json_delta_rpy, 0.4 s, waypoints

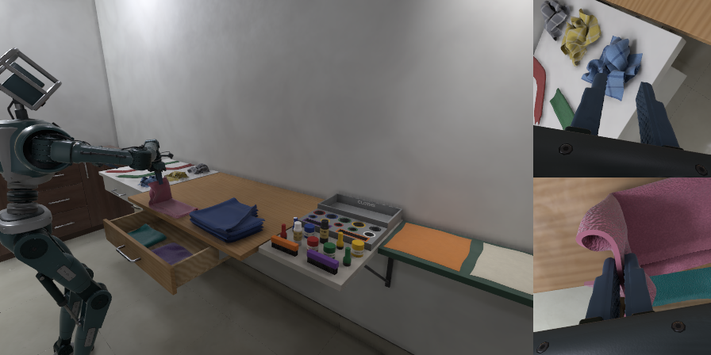R 520 -104 953, 13 9 -99, 1 -100 -9, 7. L 452 282 1002, 79 -18 -58, -61 -29 -74, 29. Base. Camera -163 -1512 1403, 71 64 -29, 67 -74 -1

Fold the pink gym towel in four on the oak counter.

{"right": {"position": {"x": 2.3, "y": -40.3, "z": 9.6}, "rotation": {"roll": 3.3, "pitch": -0.4, "yaw": 0.0}}, "left": {"position": {"x": 0.0, "y": -0.1, "z": 0.0}}}
